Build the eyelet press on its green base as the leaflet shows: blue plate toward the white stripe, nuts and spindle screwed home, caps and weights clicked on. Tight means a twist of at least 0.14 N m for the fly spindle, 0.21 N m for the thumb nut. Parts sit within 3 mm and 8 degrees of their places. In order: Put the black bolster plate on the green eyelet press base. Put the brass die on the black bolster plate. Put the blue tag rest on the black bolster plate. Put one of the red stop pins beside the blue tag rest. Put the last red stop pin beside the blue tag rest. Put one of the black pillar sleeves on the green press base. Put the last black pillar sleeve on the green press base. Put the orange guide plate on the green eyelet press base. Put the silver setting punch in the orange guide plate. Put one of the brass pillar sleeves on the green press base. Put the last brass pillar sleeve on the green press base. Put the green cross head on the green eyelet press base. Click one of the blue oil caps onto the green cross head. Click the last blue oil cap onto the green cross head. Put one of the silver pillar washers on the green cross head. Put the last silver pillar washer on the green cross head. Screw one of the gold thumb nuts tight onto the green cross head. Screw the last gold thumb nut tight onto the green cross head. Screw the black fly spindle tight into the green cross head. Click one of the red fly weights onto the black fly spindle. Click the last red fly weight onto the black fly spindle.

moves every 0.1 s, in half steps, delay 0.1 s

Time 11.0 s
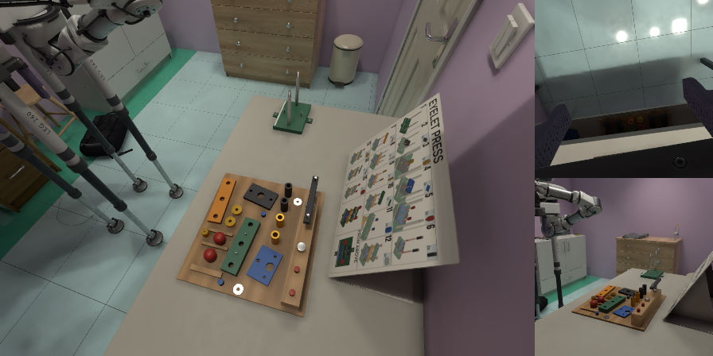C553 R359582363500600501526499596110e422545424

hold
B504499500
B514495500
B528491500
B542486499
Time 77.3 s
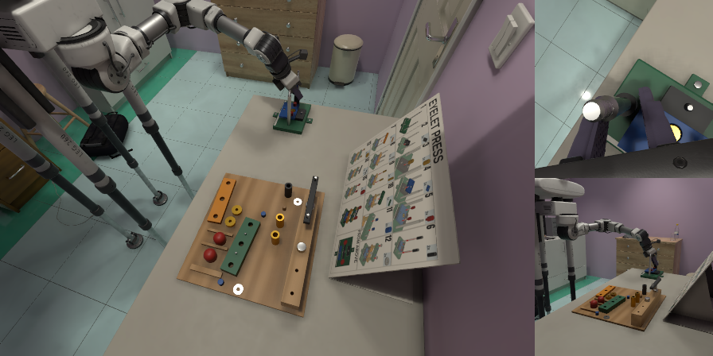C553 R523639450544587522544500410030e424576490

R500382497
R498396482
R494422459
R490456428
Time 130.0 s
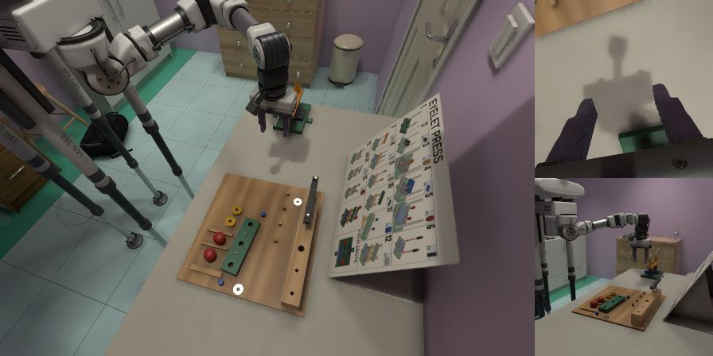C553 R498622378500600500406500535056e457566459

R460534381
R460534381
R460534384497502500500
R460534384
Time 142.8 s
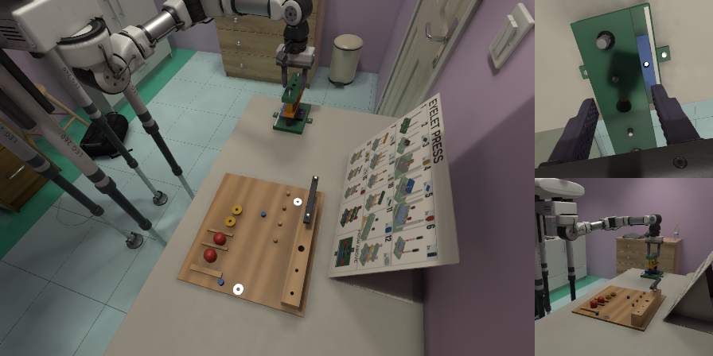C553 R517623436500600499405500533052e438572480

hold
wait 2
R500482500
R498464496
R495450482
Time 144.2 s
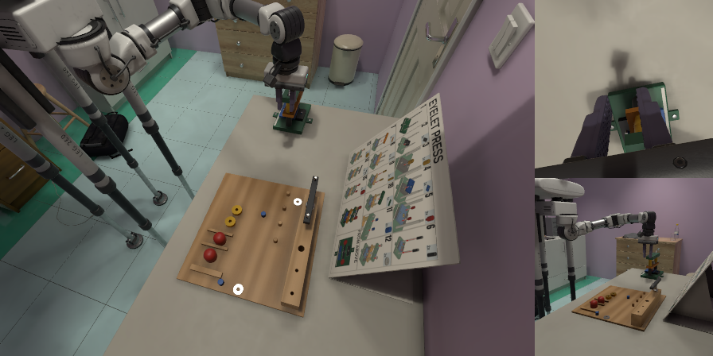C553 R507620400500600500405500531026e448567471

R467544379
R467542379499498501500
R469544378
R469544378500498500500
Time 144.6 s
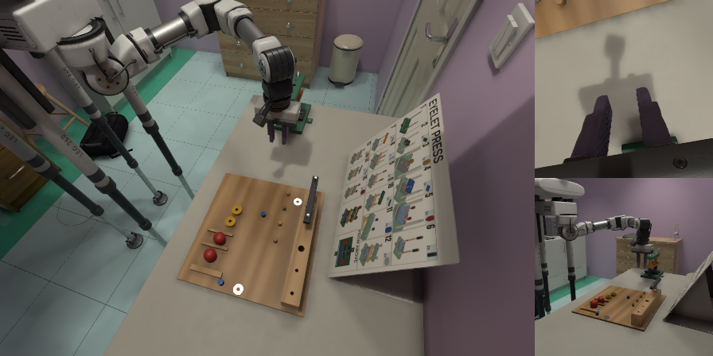C553 R501629375499600500405500530026e459570458

R467544379e548524411
R467542379500498500500
R469544381
R469540387
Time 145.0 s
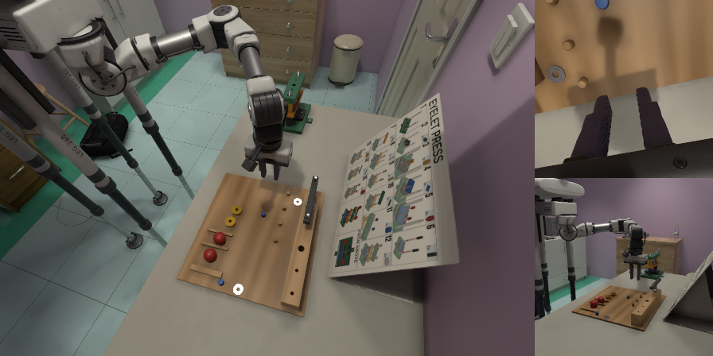C553 R494638350499600500404499529026e469574440

R472538401500500500500
R481536433
R492534465
R500520489
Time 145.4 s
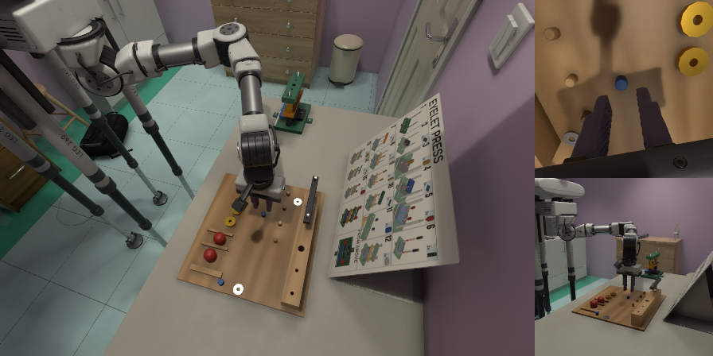C553 R489646333499600501404499528026e473578422

hold
hold
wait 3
R501500501
hold
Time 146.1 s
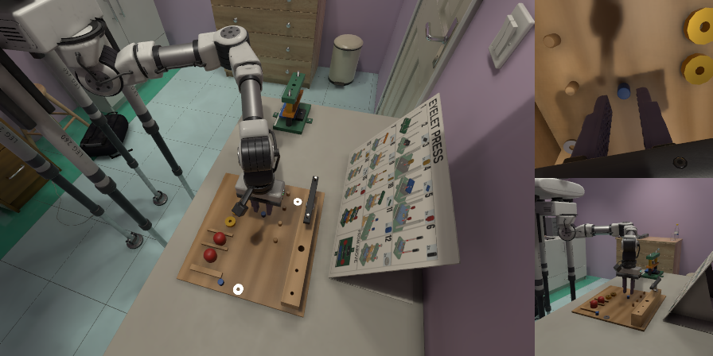C553 R489648332499600500404499529026e474579420

R501500501500498500500
hold
hold
R499508499
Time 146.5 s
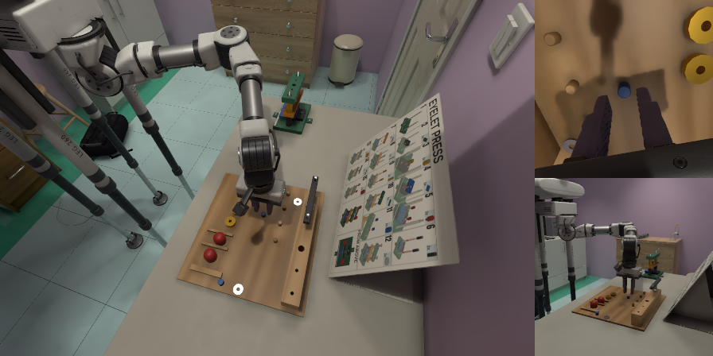C553 R489648332499600500404499528026e474579421

R499516499
R499524499
R500526500
R500522500
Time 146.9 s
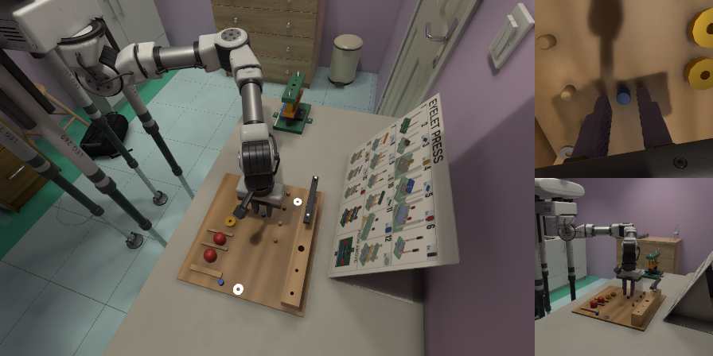C553 R489652332499600500404499528026e474581420

R501514501
R500508500
hold
R500500500
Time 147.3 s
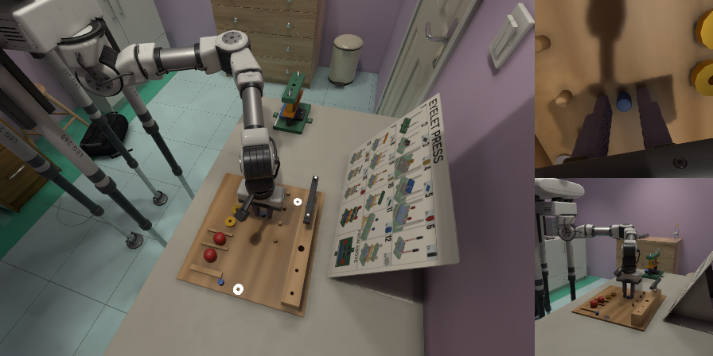C553 R489654332499600500404499528026e474582420

R500498500500500500474
hold
R500500500
hold
hold
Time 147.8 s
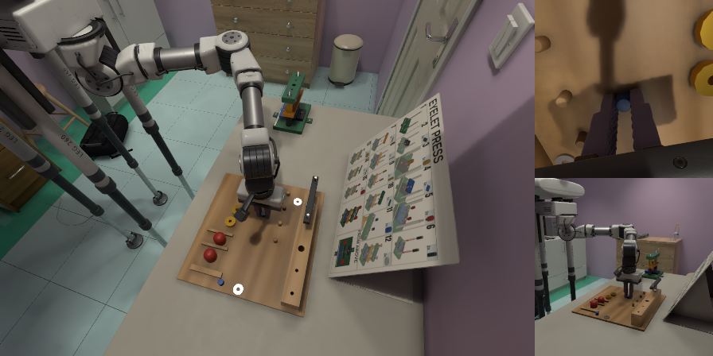C553 R489654332499600500404499528013e474582420

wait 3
R500486503
R502468507
R507446531
R516436559500502500500
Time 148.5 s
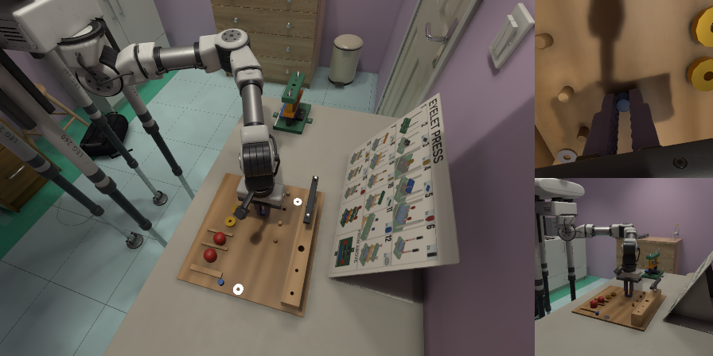C553 R489651333499600500404499528013e474581421

R524438588
R529446606
R530452615e465484599
R530452615500502500500e461482592
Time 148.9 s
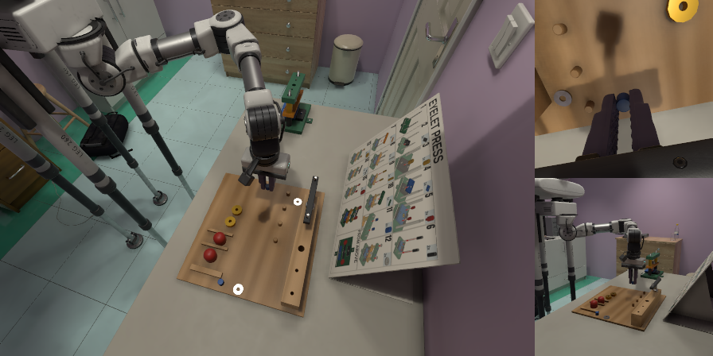C553 R494639349499600500404499529013e470574436

R528452616e458480584
R531452616501502501500
R531452616
R531452616
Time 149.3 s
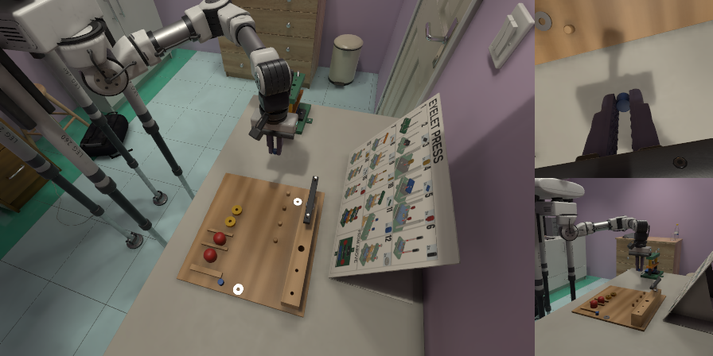C553 R500629372499600500405499530013e461570455

R531452616
R531450616501502499500
R530452615
R530454615501502501500
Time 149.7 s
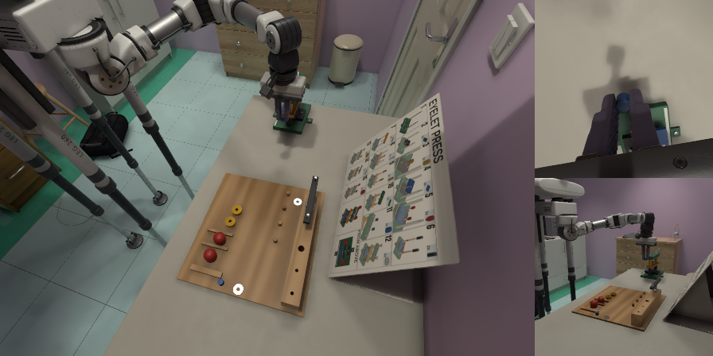C553 R506619396499600500405499531013e451567468

R531464616
R530476612
R525498594
R517518570501502499500
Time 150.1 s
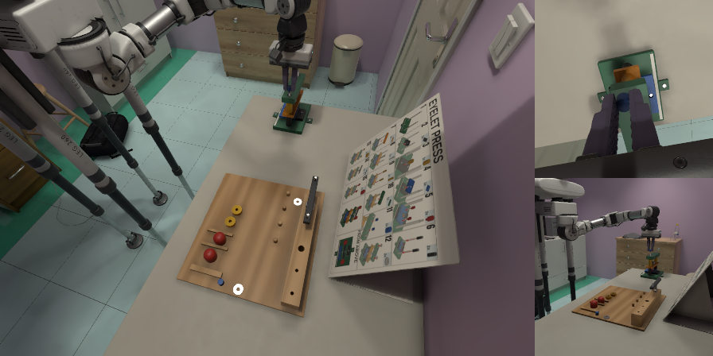C553 R513611420499600500405499532013e442564475

R510530539
R505528515
R502516504
R500506500
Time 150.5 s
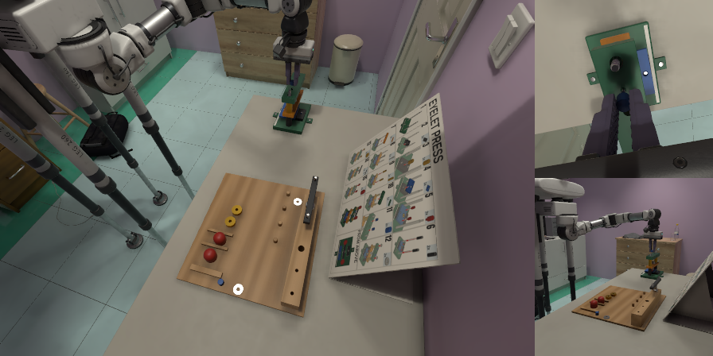C553 R515616430499600500405499532013e440567478

hold
hold
R501504499
R500508497
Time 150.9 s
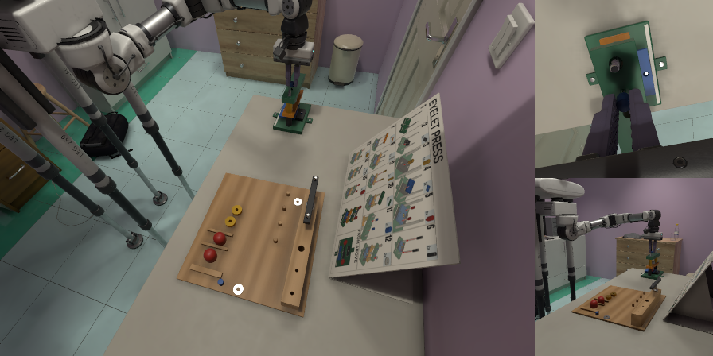C553 R515616430499600500405499532013e440568478

R499512499
R500514500
R500516500
R500516500
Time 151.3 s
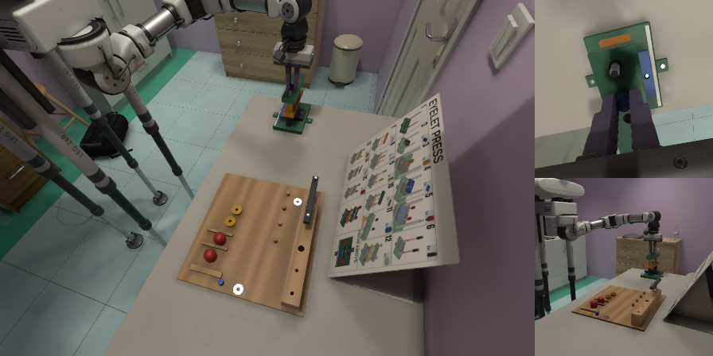C553 R515619430499600500405499532013e440569478

R500516500
R500520500
hold
hold
R500508500
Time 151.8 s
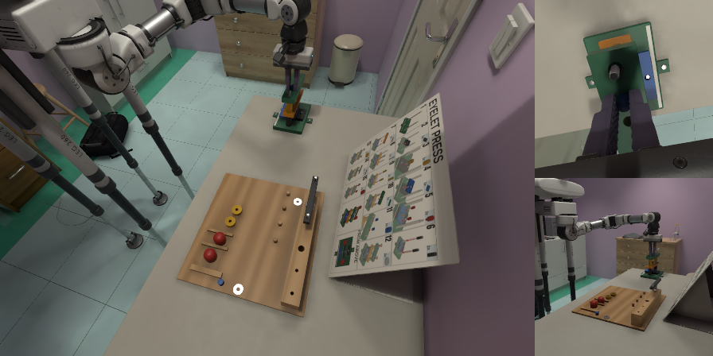C553 R515620429500600500405500532013e440569479

R500498500
R500496500499500501500
hold
hold
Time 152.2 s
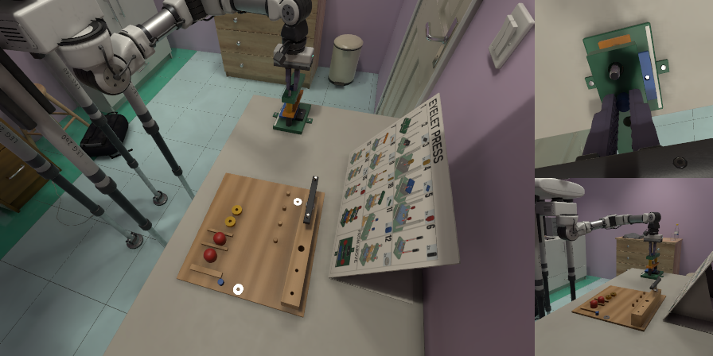C553 R515620429499600500405499532013e440569479

R500496500500500500510
hold
hold
hold
hold
